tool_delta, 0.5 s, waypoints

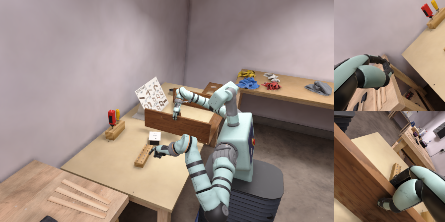R 105 886 1532, -4 100 -6, -43 -7 -90, 14, tips 13 24 105, 17 50 106, 4 51 105. L -12 734 870, -24 97 10, 89 26 -38, 0, tips 28 -65 79, 24 -92 102, 5 -34 54. Base. Camera 1787, 2 47 88, 100 -4 0

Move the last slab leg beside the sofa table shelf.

R501493503501498499486t503522492i499485494m500495497 L500500500500500500500t500499500m500500500 B500500500
